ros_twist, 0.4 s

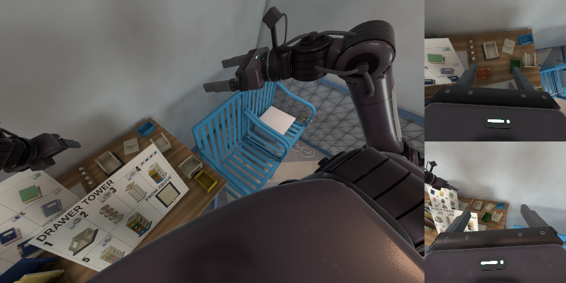R 446 -228 523, 72 57 -40, 62 -79 -2, 110. L 552 260 347, 54 -4 -84, 10 -99 11, 78. Base. Camera 117 -34 770, 50 -26 -83, -47 -88 0

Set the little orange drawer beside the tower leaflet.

right_twist: {linear: {x: 0.001, y: -0.001, z: 0.000}, angular: {x: 0.00, y: 0.00, z: 0.00}}
right_gripper: {position: 0.110}
left_twist: {linear: {x: -0.003, y: 0.006, z: -0.171}, angular: {x: -0.12, y: 0.45, z: 1.43}}
left_gripper: {position: 0.078}
cmd_vel: {linear: {x: 0.000, y: 0.000}, angular: {z: 0.000}}
